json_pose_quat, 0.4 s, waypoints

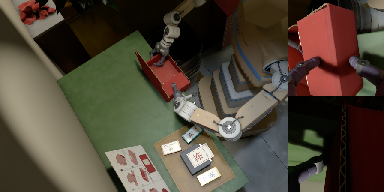R 537 -128 872, 57 30 -77, -51 86 -4, 2, tips 0 -16 143, 0 3 140. L 449 90 930, 1 -69 -73, -19 71 -67, 47, tips 0 30 146, 0 -34 148. Base. Camera 511 689 2549, 7 -35 -93, -97 19 -14
{"right": {"position": [0.537, -0.128, 0.872], "rotation": [0.334, -0.252, 0.905, 0.074], "gripper": 0.002, "thumb": [0.000, -0.016, 0.143], "index": [0.000, 0.003, 0.140]}, "left": {"position": [0.449, 0.090, 0.930], "rotation": [0.032, 0.089, -0.925, 0.367], "gripper": 0.047, "thumb": [0.000, 0.030, 0.146], "index": [0.000, -0.034, 0.148]}, "base": [0.000, 0.000, 0.000]}

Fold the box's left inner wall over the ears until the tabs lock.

{"right": {"position": [0.533, -0.125, 0.856], "rotation": [0.323, -0.256, 0.908, 0.079], "gripper": 0.000, "thumb": [0.000, 0.013, 0.128], "index": [0.000, -0.025, 0.120]}, "left": {"position": [0.451, 0.086, 0.925], "rotation": [0.000, 0.114, -0.949, 0.294], "gripper": 0.041, "index": [0.000, -0.027, 0.146]}}
